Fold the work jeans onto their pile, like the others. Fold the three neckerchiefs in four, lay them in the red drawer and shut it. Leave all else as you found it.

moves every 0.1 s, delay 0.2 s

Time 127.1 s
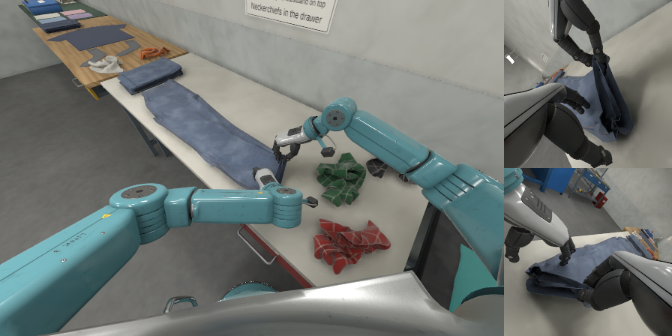C552 R526612347500600500408500538000t517545622i519558626m504553623e600574291 L509626326493597522529524407080t515501624i522406626m504406625e447580286 E492552

R500492499 L506506494514501504500e511516485
R501491499 L505507496514500504500t500501500m500499500e510515485
R500492499 L504508498512500504500e510513486
R500494500 L503509500510500503500e508510489
R500494500 L502509501507501502500e505508491
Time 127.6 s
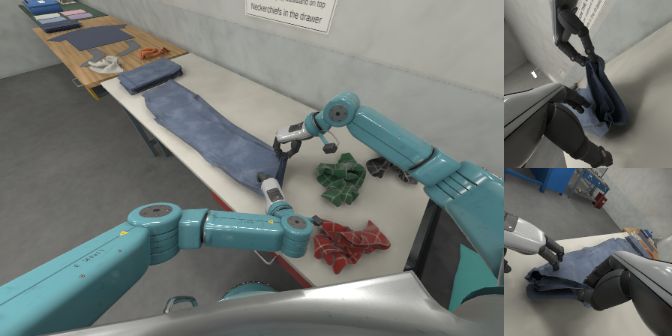C551 R526608346500600500408500539000t517545622i519558626m504553623e601573291 L512629324487589544527546415084t515503624i522404626m504404625e452588280 E492552

R500495500 L501508502504500501500e504507492
L500506501502500501500
hold
hold
hold
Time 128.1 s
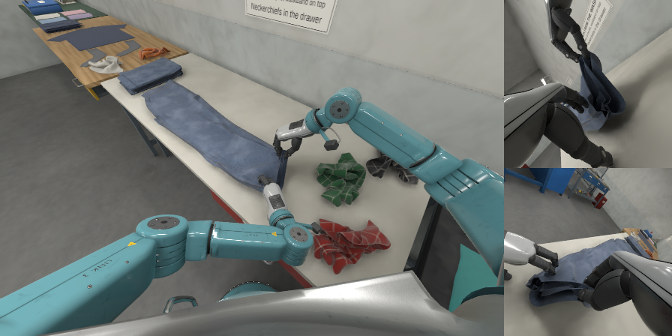C552 R526606346500600500408500538000t517545622i519558626m504553623e601572292 L512632325484584552525555420084t515503624i522403626m504404625e455592275 E492552

hold
hold
hold
L504499503500499500500
L507499506e509501496
L508499506500499500500e510503494
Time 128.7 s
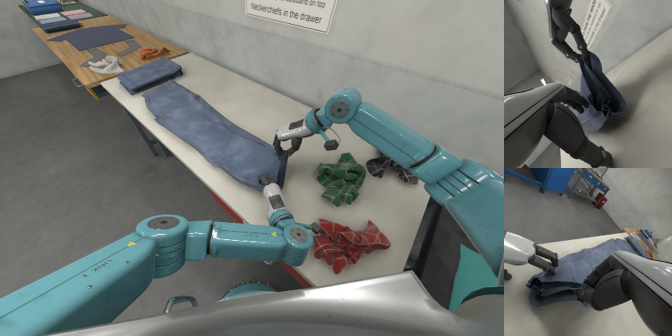C552 R526606346500600500408500538000t517545622i519558626m504553623e601572292 L512632325484584552525555420084t515503624i522403626m504404625e455592275 E492552

L507499506500498500500e510502494
L506499505e510501495
L506499504500499500500t500498500i500502500m500502500e508501495
L504500504500499500500t501495501e506499498
L503500503t500498500e504497502
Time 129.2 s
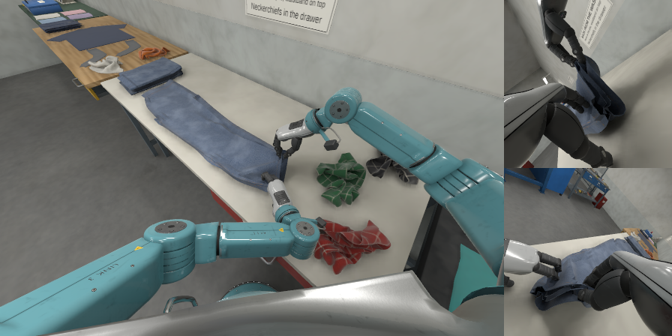C552 R526606346500600500408500538000t517545622i519558626m504553623e601572292 L516632327482584552527554421084t515503624i522404626m504404625e460592272 E492552

L501500503t500497500i500502500e502497503
L500501504t500489501i499507501m500504500
L499501504t500497500i500504500
L499502504t500496500i500503500m500502500
L498502504t501489500i500507500m500504500
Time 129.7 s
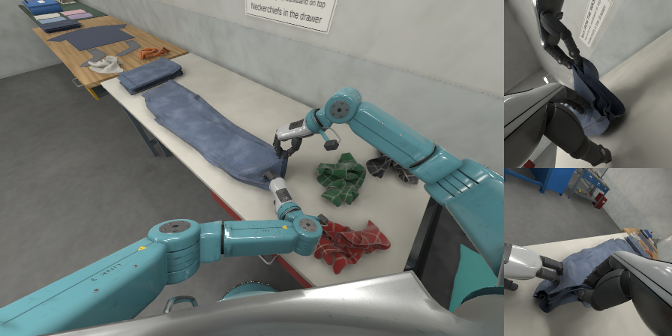C552 R526606346500600500408500538000t517545622i519558626m504553623e601572292 L517632330482584551528554421071t515495625i521409626m504408625e462591273 E492552

L498501504t500500499i500502500m500505500
L498501504t500500499i500503499m500505500
L498501504t500498500i500502500e499502498
L498501504t500499500i500501500m500502500e499504496
L499501504t500496500i500504500m500505500e499504496
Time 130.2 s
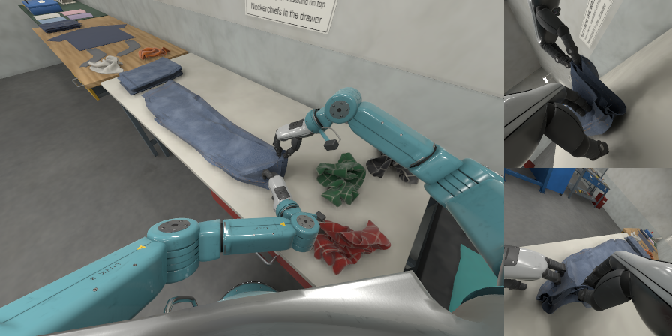C552 R526606346500600500408500538000t517545622i519558626m504553623e601572292 L516633332482584551528554421062t515491625i521414626m504413625e461591273 E492552

L499501504t500500499i500501500m500501500
L499501503t500492499i500505499m500503499
L499500503t500499500i500502500m500502500
L499500503t500496500i500505500m500505500
L499500503t500497500i500505500m500505500
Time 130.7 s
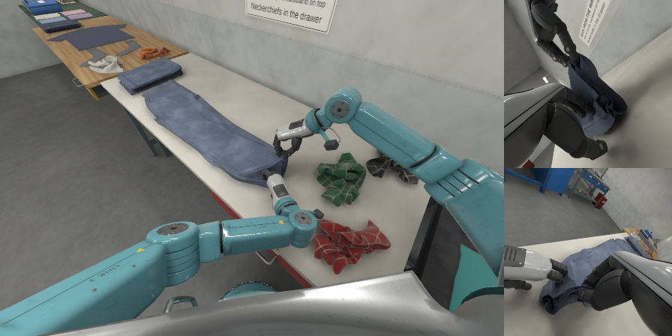C552 R526606346500600500408500538000t517545622i519558626m504553623e601572292 L515633334482584551528554421052t515485624i521419625m504417625e461592272 E492552

L500500503i500505500m500505500
L500500503t500496500i500505500m500505500
L500500503i500505500m500505500
L499500502t500497500i500504500m500505500
Lt500497500m500504500
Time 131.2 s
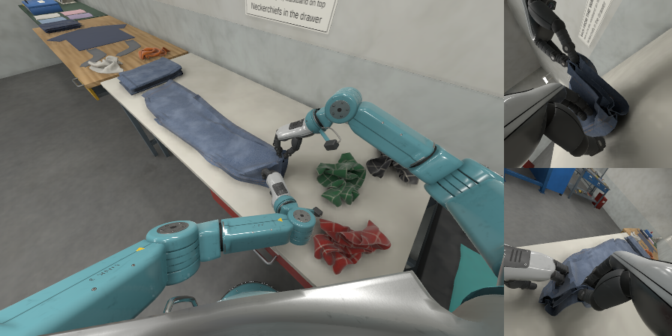C552 R526606346500600500408500538000t517545622i519558626m504553623e601572292 L515633335482584551528554421042t516482624i521425625m504424625e461592272 E492552

Lt500497500i500504500m500505500
Lt500497500
Lt499496500
Lt500498500
Lt500491498i500506498m500503499
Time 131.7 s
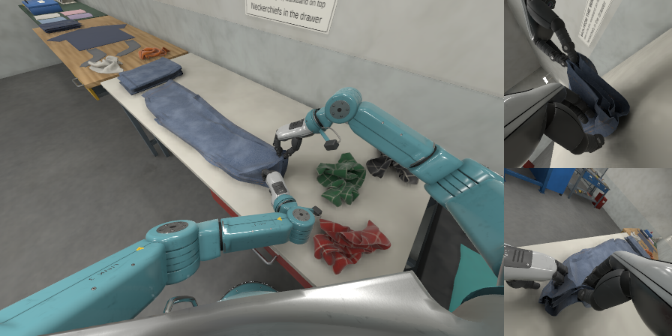C552 R526606346500600500408500538000t517545622i519558626m504553623e601572292 L515633336482584551528554421030t516477624i521432625m504432625e461592272 E492552

Lt500499500i501500500m500500501
Lt500497500i500502500m500501500
Lt501490498i500507499m500504499
L500500500t500499501i500501501m500502500
Lt500494499i500504499m500504499
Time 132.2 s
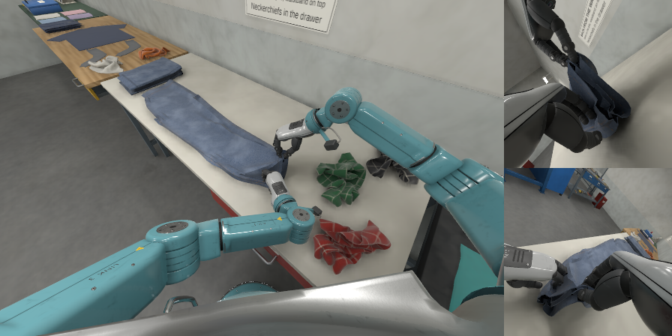C552 R526606346500600500408500538000t517545622i519558626m504553623e601572292 L515633336482584551528554421023t515472624i521434625m504433625e461592272 E492552

Lt499504502i500499501m500501501
Lt500499500i500502500
Lt501492497i500506498m500502499
Lt500500501i500500501m500501500
Lt499501501i500500501m500503500
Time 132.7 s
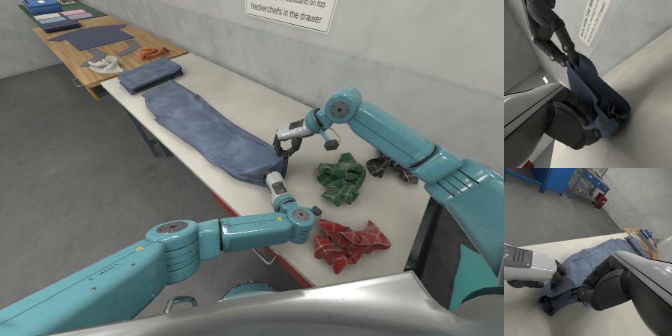C552 R526606346500600500408500538000t517545622i519558626m504553623e601572292 L515633336482584551528554421015t515468624i521439625m504437625e461592272 E492552

L500499500t499502501i500498501m500500501
Lt501489497i500508498m500504499
Lt500498500i500502500m500501500
Lt501494498i500505498m500503499
Lt499504502i500498501m500500501
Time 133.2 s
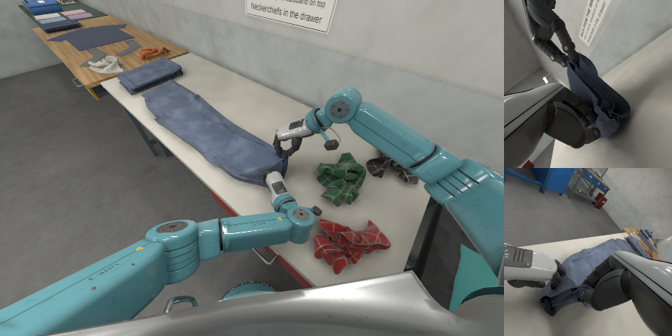C552 R526606346500600500408500538000t517545622i519558626m504553623e601572292 L515633336482584551528554421009t515464623i521441625m504439625e461592272 E492552

Lt500495498i500504498m500502499
Lt499503501i500498501m500501500
Lt500498500i500501500
L500499500t501491497i499505498m500504499
Lt500499501i500502501m500503501
Lt500500502i500501502m500503501
Li500502501m500503501
Lt500497501i500506500m500505500
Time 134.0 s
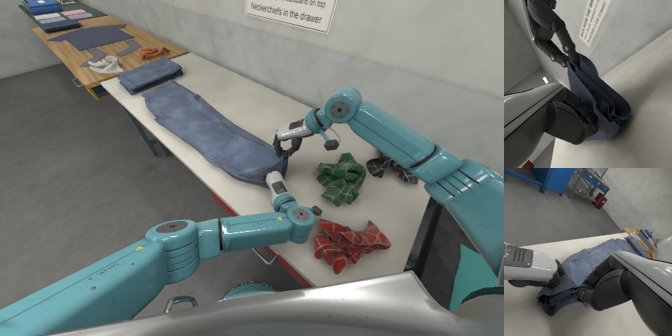C552 R526606346500600500408500538000t517545622i519558626m504553623e601572292 L515633336482584551528554421000t515457623i521446624m504445624e461592273 E492552

Lt500494500i500506499m500505500
Li500506499m500506500
Lt501490496i499507497m500503498
Lt502477491i498516493m501508496
Lt504466485i497522489m501511494
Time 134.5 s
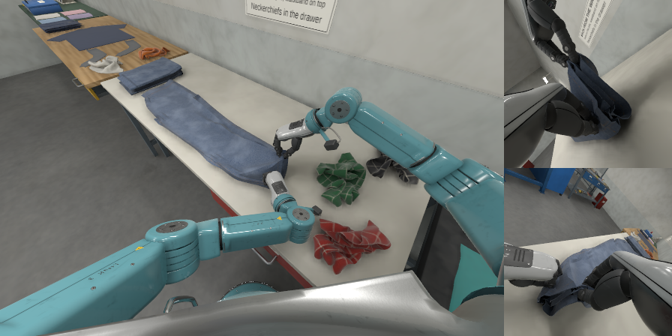C552 R526606346500600500408500538000t517545622i519558626m504553623e601572292 L515633336482584551528554421000t515458626i521448626m504450626e461592273 E492552

Lt504467485i497523489
Lm500511494
Lt503468484
hold
Lt505468485
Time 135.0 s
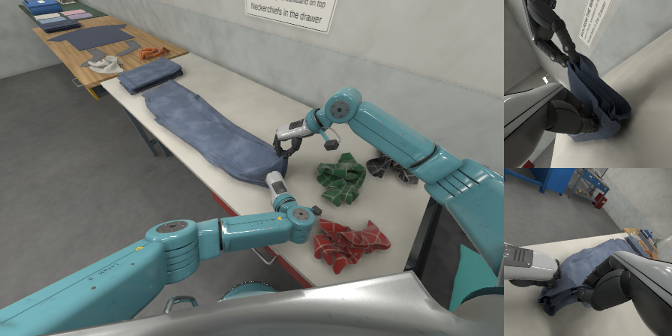C552 R526606346500600500408500538000t517545622i519558626m504553623e601572292 L515633336482584551528554421000t515455625i522450626m506453625e461592273 E492552

Li496522489
hold
Lm502510495
hold
hold
Lm501510494
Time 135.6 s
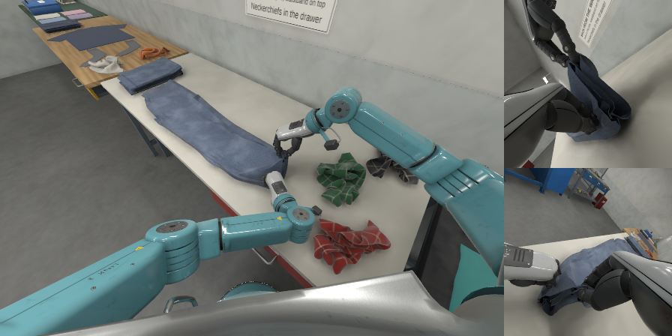C552 R526606346500600500408500538000t517545622i519558626m504553623e601572292 L515633336482584551528554421000t514453625i522450625m504453625e461592273 E492552

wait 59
L500500499
R501499500 L500498495499501500500t504473488i497519491m500508495
R501498500 L499496490499502501500t502484494i498512495m500504497
R500496500 L499493486498503502500t501503499i500498499m499492501e492506496
R499496499 L499493484497503502500t500502499i499501499m499497500e491508493
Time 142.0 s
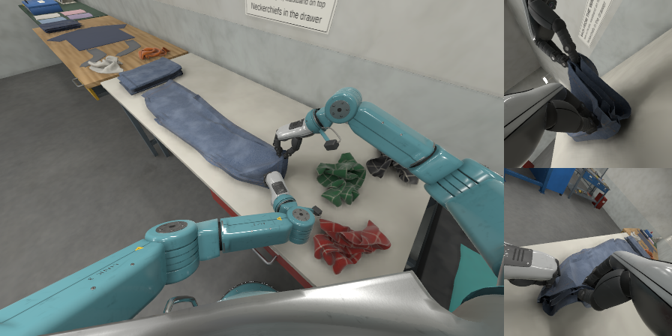C552 R526606346500600500408500538000t517545622i519558626m504553623e601572292 L515632335482584551527554420000t514454625i522450626m505454625e459592272 E492552

R499496499 L499492483497503502500t500508500i498496500m499492501e491507494
R499496499 L498493484498504502500t500504500i499499500m500497500e492507495
R499495500 L498493486498504503500t501507500i500494500m500492500e492506496
R499495500 L498493488497504503500t500502500i500498500m500498500
R499495500 L498493490495504505500t500506500i500493500m500493500
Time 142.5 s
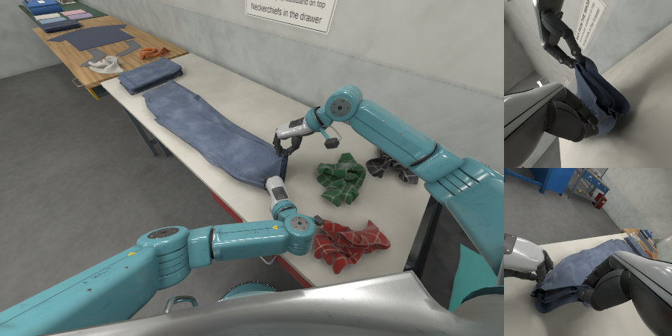C552 R526605346500600500408500539000t517545622i519558626m504553623e600571292 L514629327482586549521552417000t515460625i521446626m504446626e455596270 E492552

R497495500 L498494491494506507500t500502500i500498500m500498500
R496494501 L497494492494507508500t500507500i500493500m500493500e494501500
R495494502 L497495492494507507500t500502500i500498500m500499500e494504496
R494494502 L497495492494506507500t500507500i500494500m500494500
R492494502 L498495493494507508500t500502500i500499500m500499500
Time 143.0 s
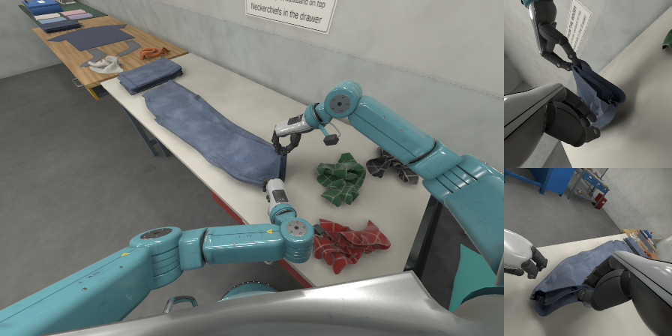C552 R525602347500600500408500538000t517545622i519558626m504553623e599571294 L513626322478587543507546411011t515466624i521440626m504440625e452597270 E492552

R492494502 L498494494494507508500t500507500i500493500m500493500
R491494502 L498495494494507508500t500502500i500498500m500498500
R491494502 L498495495494506507500t500506500i500493500m500493500
R491494502 L499496496494507507500t501501500i500499500m500499500
R492495502 L500496498495507508500t501507500i500494500m500494500
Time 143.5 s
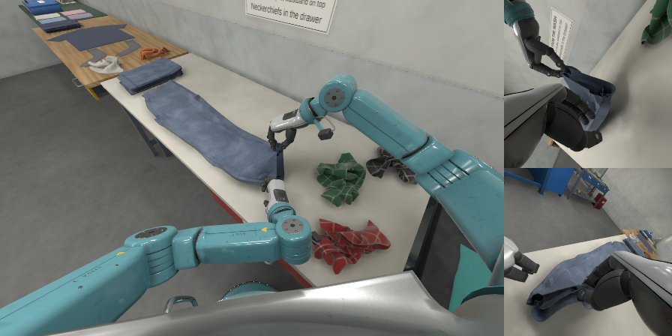C551 R520599348500600500408500538000t517545622i519558626m504553623e595570297 L511623317470588537488535407025t515473624i521433626m504433625e449596272 E492552

R491496501 L500495499495507508500t500502500i500499500m500499500
R492496501 L501495499496507508500t500507500i500494500m500494500
R492496500 L501496500497508508500t500502500i500499500m500499500
R491496500 L501497500497508508500t500507500i500494500m500494500
R491497500 L501497500497508508500t500501500i500499500m500499500
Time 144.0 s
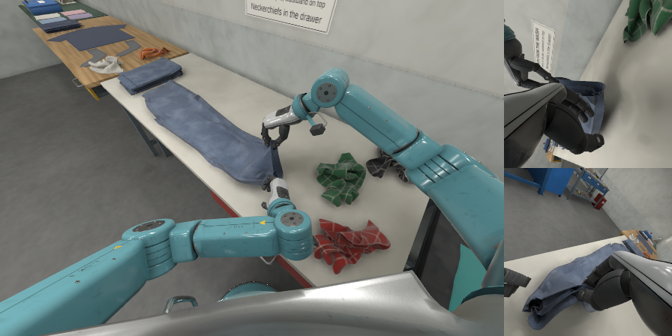C551 R516597349500600500408500539000t517545622i519558626m504553623e592569299 L510621316463587533474525407035t515478624i521428626m504428625e449594274 E492552

R491497499 L502496501498509508500t500506500i500493500m500493500
R490497498 L502496501498509508500t500501500i500498500m500498500
R490497498 L502496501498508508500t500507500i500493500m500494500
R490498498 L503497501497508508500t500502500i500499500m500499500
R490498498 L503497502497508508500t500507500i500494500m500494500
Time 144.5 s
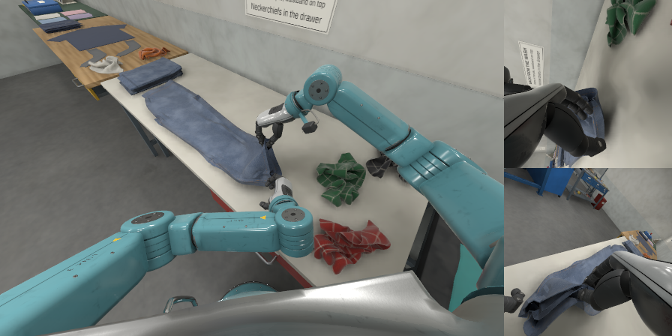C551 R511595349500600500408500538000t517545622i519558626m504553623e588569302 L511619317455582536455515412048t515485625i522421626m504421626e449590278 E492552

R489497498 L503497502498508508500t500502500i500499500m500498500
R490498498 L504497503498508507500t500507500i500493500m500493500
R491498498 L504498503498507506500t500502500i500498500m500498500
R493499498 L503498502498505505500t500507500i500493500m500493500
R495499498 L503499502499504504500t500511500i500490500m500490500e502493505
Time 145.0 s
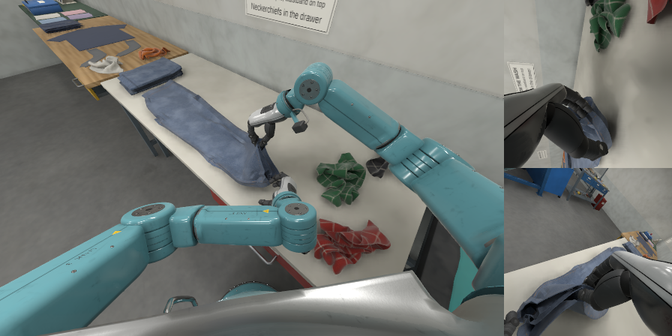C551 R506595348500600500408500539000t517545622i519558626m504553623e585569303 L512617318450577540443505418060t515491625i522416626m504416626e450588280 E492552

R497500499 L502499501t501514500i500485500m500485500
L500499500500501501500t500513499i499490500m500487500
Li499494499
Li500497499
hold
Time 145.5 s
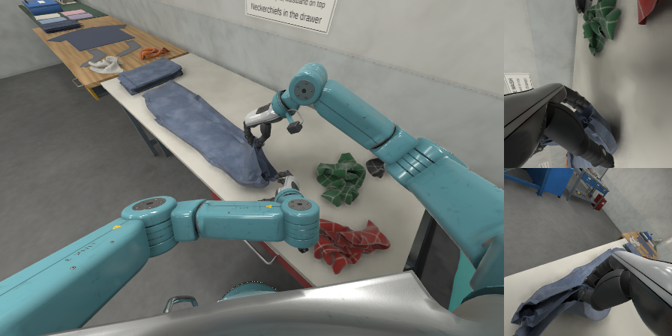C551 R503594347500600500408500539000t517545622i519558626m504553623e583569304 L513616319448574542438500422093t515507625i521399626m504399626e451585282 E492552

hold
Li500497499
L502500501t500501500m500499500
L504498502
L506497504499500499500t501501500i500497499m500498500
L508497506499500498500
L509497506499500498500t500501500i500497499
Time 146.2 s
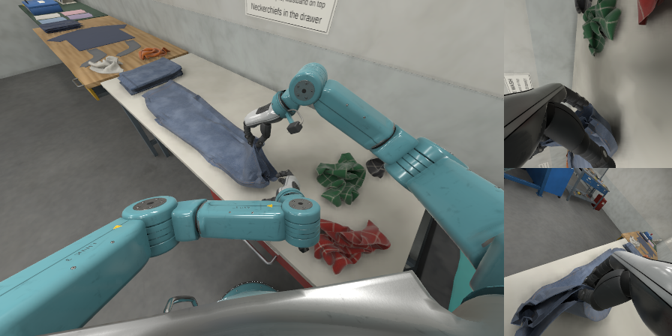C551 R503594347500600500408500539000t517545622i519558626m504553623e583569304 L514616319448574542438500422096t515511623i521398625m504396626e452585282 E492552

L509497506499500498500
L507499507
L506501509499500499500
L505502510499500498500
L503503511499500498500
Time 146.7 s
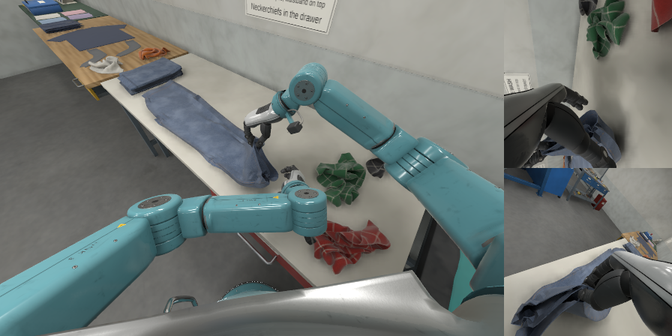C551 R503594347500600500408500539000t517545622i519558626m504553623e583569304 L519615323450577540438500422096t515512623i521394624m504394626e455583283 E492552

L500503511499500498500
L498504510
L496504508
L495504506
L494504506
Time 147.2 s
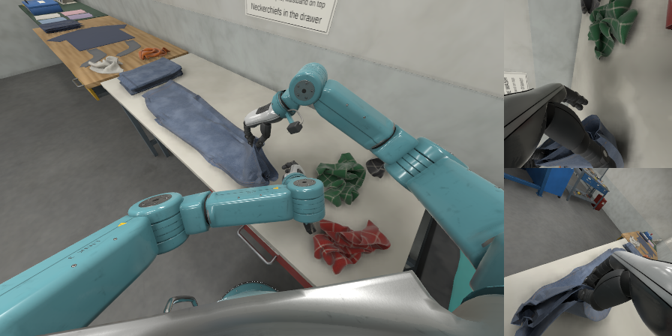C551 R503594347500600500408500539000t517545622i519558626m504553623e583569304 L519617328452579538438500422096t515512623i521394624m504394626e455583283 E492552

L494504506
L494505507
L494505507
L493505507
L493505507
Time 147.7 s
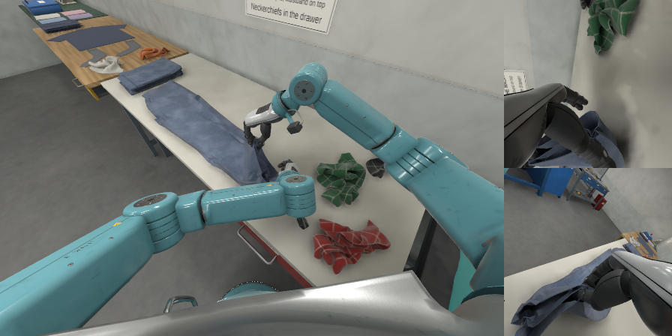C551 R503594347500600500408500539000t517545622i519558626m504553623e583569304 L517619331452579539438500422096t515512623i521394624m504394626e453583283 E492552

L492505508
L492505508
L492505508
L493505507
L494504506
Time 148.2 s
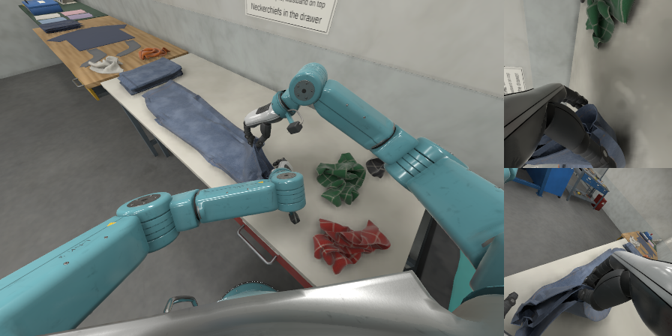C551 R503594347500600500408500539000t517545622i519558626m504553623e583569304 L513621335452579538438500422096t515512623i521394624m504394626e449584283 E492552

L495503505
L496502503
hold
hold
hold
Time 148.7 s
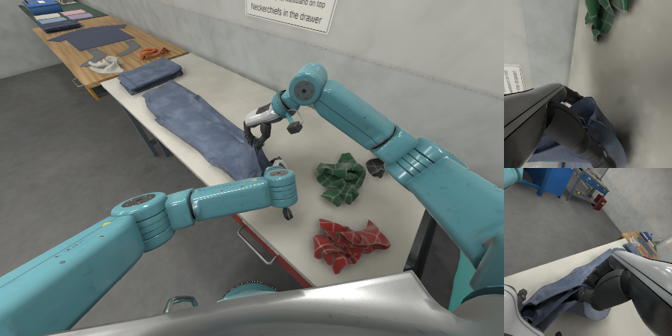C551 R503594347500600500408500539000t517545622i519558626m504553623e583569304 L510623338452579538438500422096t515512623i521394624m504394626e447584284 E492552

Lt500494501i500505501m500504499
hold
L499500499t500494501i500505501m500504500
Lt500495501i500505500m500506500
L499500499i500505500
L499500499i500504500m500505500
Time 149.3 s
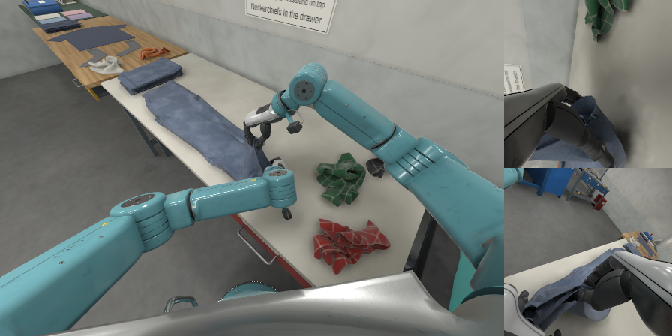C551 R503594347500600500408500539000t517545622i519558626m504553623e583569304 L509623338452579539438500422091t515506624i521400626m504399625e447584284 E492552

Li500504500m500505500
L499500499i500505500m500505500
L499500499t500500499m500505500
L499501499t500498499i500504500m500505500
L499501499t500497499i500505500m500505500
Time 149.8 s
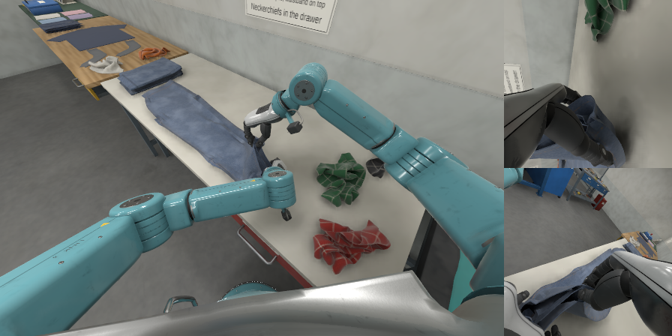C551 R503594347500600500408500539000t517545622i519558626m504553623e583569304 L509623338452579539438500422080t515503625i521408625m504408625e446584284 E492552

L499500499t500496500m500505500
Lt500495500i500504500m500505500
L499500499t500494500i500505500m500505500
Lm500505500
L499500499t500495500i500505500m500505500
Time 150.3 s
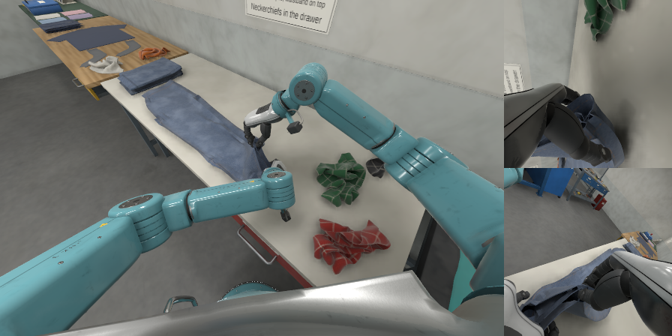C551 R503594347500600500408500539000t517545622i519558626m504553623e583569304 L509624337452579539438500422067t515497624i521415625m504415625e445585283 E492552

Lt500495500i500505500m500505500
L499500499t500494500i500505500m500505500
Lt500495500i500505500m500505500
L499500499t500495500i500505500m500505500
Lt500495500i500505500m500505500
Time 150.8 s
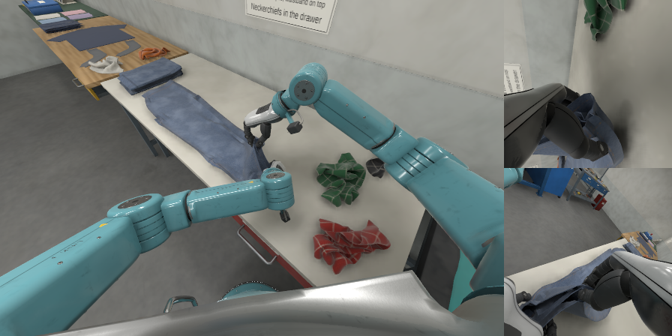C551 R503594347500600500408500539000t517545622i519558626m504553623e583569304 L508624337452579539438500422051t515489624i521422625m504423625e445585283 E492552

Lt500495500i500505500m500505500
Lt500495500i500505500m500505500
Lt500495500i500505500m500505500
Lt500495500i500506500m500505500
Lt500495500i500506500m500505500
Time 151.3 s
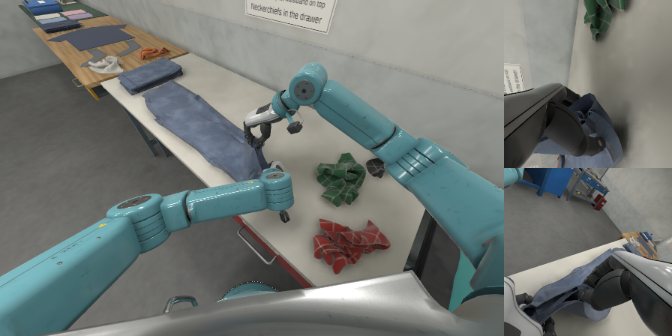C551 R503594347500600500408500539000t517545622i519558626m504553623e583569304 L508624337452579539438500422036t515482624i521430626m504431625e445585283 E492552

Lt500495500i500506500m500505500
Lt500495500i500506500m500505500
Lt500495500i500506500m500505500
Lt499495500i500506500m500505500
Lt499495500i500506500m500505500
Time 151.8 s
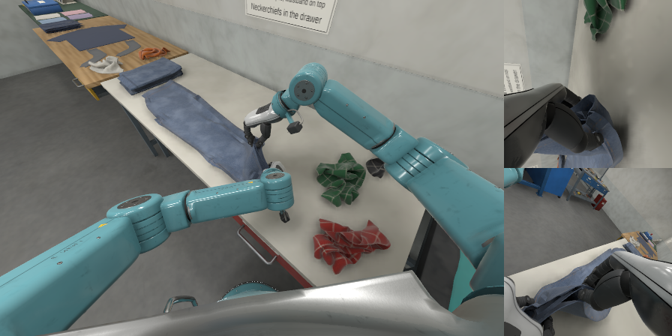C551 R503594347500600500408500539000t517545622i519558626m504553623e583569304 L508624337452579539438500422021t516475624i521439626m504439625e445585283 E492552

Lt500495500i500506500m500505500
Lt500495500i500507500m500505500
Lt500495500i500507499m500505500
Lt500494500i500507498m500506500
Lt500494500m500506500
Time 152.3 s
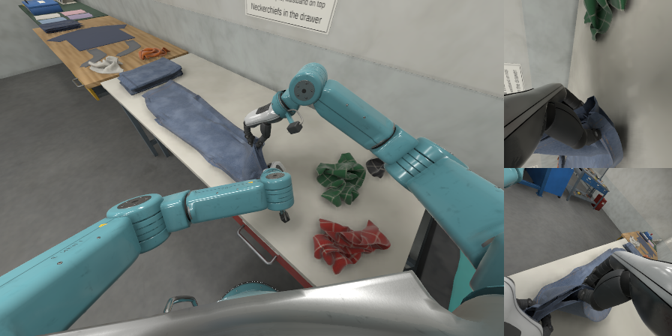C551 R503594347500600500408500539000t517545622i519558626m504553623e583569304 L508624337452579539438500422005t515468625i521449626m504446626e445585283 E492552

Lt500492499m500506499
Lt501490497i499507498m500504498
Lt502478493i498514494m501507496
Lt503468487i497521490m501511494
Lt504466485i498522489m501511494
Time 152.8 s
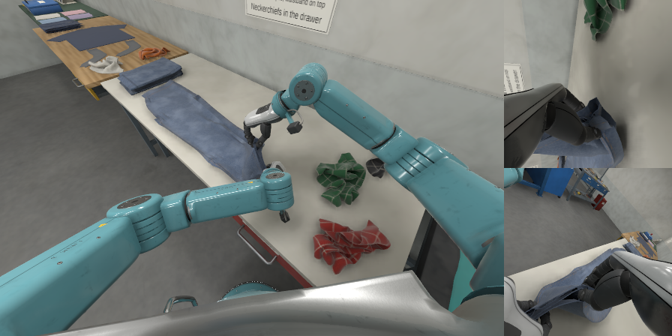C551 R503595347500600500408500539000t517545622i519558626m504553623e583569304 L508624337452579539438500422001t515467625i521451625m504450626e445585283 E492552

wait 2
Lt504466485m501511494
hold
R502499501 L499497499499502499500e494495505
R505499503 L497493499497505498500e487491508
R508499506 L495487499495507496500e479488510
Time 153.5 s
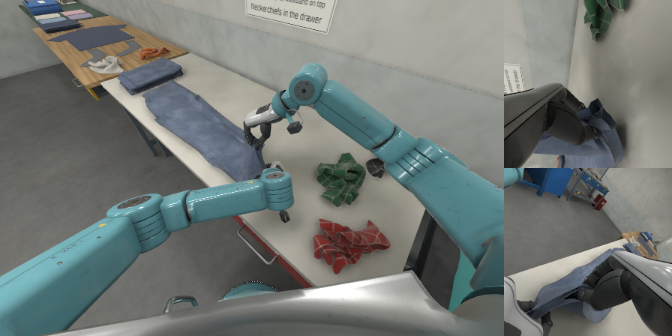C551 R503595347500600500408500539000t517545622i519558626m504553623e583569304 L508624337452579539438500422000t515466625i521452625m502452625e445585283 E492552

R511500508 L493483498494510494500e474486509
R513500508 L492481498493511494500t504466485e471488507
R512500508 L492481498493512494500e473490504
R511500508 L493482498493512494500e475491502
R509500507 L492482499493512494500e476490501
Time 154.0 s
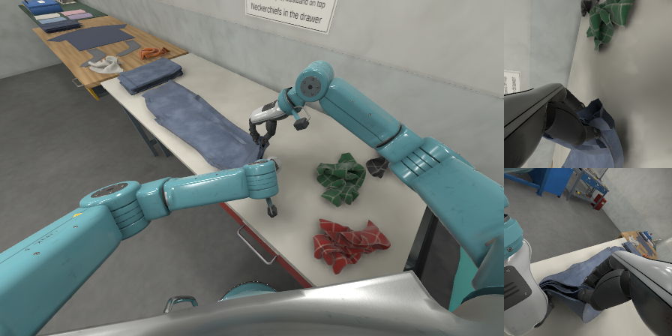C551 R508594350500600500408500538000t517545622i519558626m504553623e586568303 L505617336463585538427499431000t515466625i521451625m502453625e434579288 E492552

R508500505500501500500 L492484499493512494500e478490502
R506500505 L493485500493512496500
R505499505501502500500 L493486500493512497500
R505498505 L493486501493513497500
R505499504500502500500 L493488501493513498500
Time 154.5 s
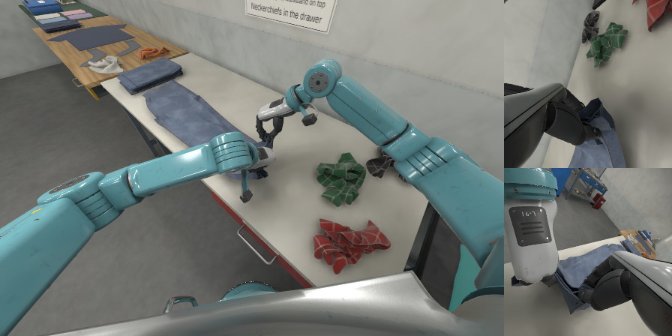C552 R513594354500600500408500539000t517545622i519558626m504553623e588567302 L502608335481593532413499451000t515465625i521451625m502453625e420572289 E492552

R504498504 L492488501493513498500
R503498504500502500500 L493488501493513498500
R503497504 L492488502494513497500
R502497504500502500500 L492489502494513498500
R502497504 L492489503493513498500
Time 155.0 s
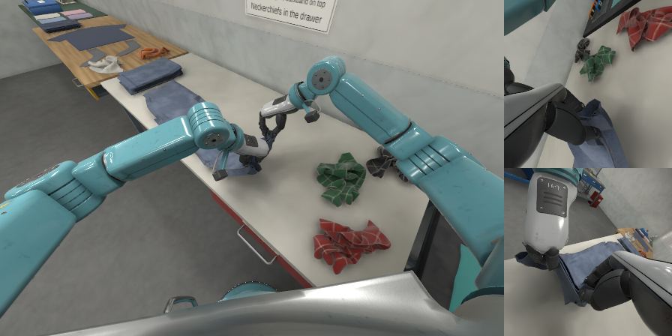C552 R515593356500600500409500542000t517545622i519558626m504553623e588567302 L499602336490596525404498471000t515465625i521451625m502453625e416568290 E492552

R502497503500502499500 L493488503493514498500
R501497503 L493488504493514498500
R500496504501502500500 L493488504493513499500
R499496505501503500500 L492488505494513500500
R497495506500503500500 L492488506494514501500
